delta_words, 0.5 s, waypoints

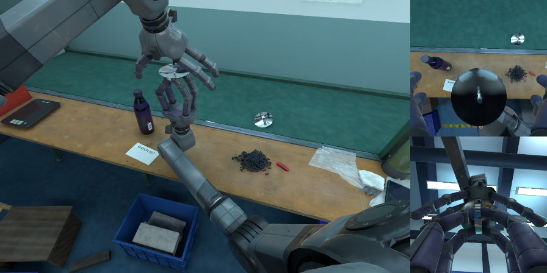R -87 282 544, -1 -100 -2, 93 -1 -38, 4, tips 22 -13 175, 22 10 175, -22 11 174, -22 -10 174. L -85 290 556, 12 92 38, 96 0 -30, 151, tips 22 115 156, 22 -116 159, -22 -114 159, -22 116 159. Camera 640, 0 69 72, 100 0 0

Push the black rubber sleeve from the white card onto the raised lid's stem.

R right 1 up 1 near 1 tipaway 0 close 4t500506498i500491497m500493497r500507497 L left 2 down 15 near 7 tipnear 16 tipleft 5t500500500i500500500m500499499r500500500
